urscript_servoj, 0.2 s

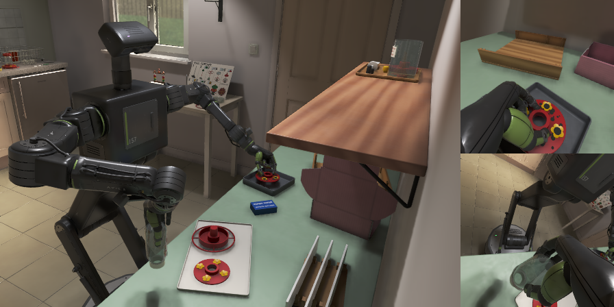R joints 100 54 -105 87 130 -98 -113, 405 -283 178, 0 -1 -100, -82 57 -1, 47, tips 15 17 124, 21 79 126, 5 80 126, -13 71 122, -27 74 109. L joints 110 109 -142 116 -165 23 -60, 385 461 52, 48 -43 -77, -66 -75 1, 23, tips 15 -21 124, 15 -71 125, 6 -45 63, -10 -43 56, -22 -42 51. Torso joints 437. Base. Camera 945 -851 741, -46 80 -39, 86 51 4
servoj([1.7475, 0.9463, -1.8353, 1.5192, 2.2621, -1.7174, -1.9698]) # right
rq_move(129) # right
set_thumb([0.015, 0.017, 0.124]) # right
set_index([0.021, 0.079, 0.126]) # right
set_middle([0.005, 0.080, 0.126]) # right
set_ring([-0.013, 0.071, 0.122]) # right
set_little([-0.027, 0.074, 0.109]) # right
servoj([1.9195, 1.9096, -2.4805, 2.0287, -2.8812, 0.4003, -1.0499]) # left
rq_move(195) # left
set_thumb([0.015, -0.021, 0.124]) # left
set_index([0.015, -0.071, 0.125]) # left
set_middle([0.006, -0.045, 0.063]) # left
set_ring([-0.010, -0.043, 0.056]) # left
set_little([-0.022, -0.042, 0.051]) # left
set_torso([0.437])
set_base([0.000, 0.000, 0.0000])

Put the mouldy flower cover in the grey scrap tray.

rq_move(169) # right
set_thumb([0.018, 0.057, 0.110]) # right
set_index([0.021, 0.054, 0.120]) # right
set_middle([0.006, 0.062, 0.121]) # right
set_ring([-0.012, 0.071, 0.122]) # right
servoj([1.9950, 1.9223, -2.5525, 2.0107, -2.8801, 0.3990, -1.0756]) # left
rq_move(235) # left
set_thumb([0.016, -0.034, 0.122]) # left
set_index([0.017, -0.057, 0.122]) # left
set_ring([-0.010, -0.043, 0.055]) # left
set_little([-0.021, -0.041, 0.051]) # left
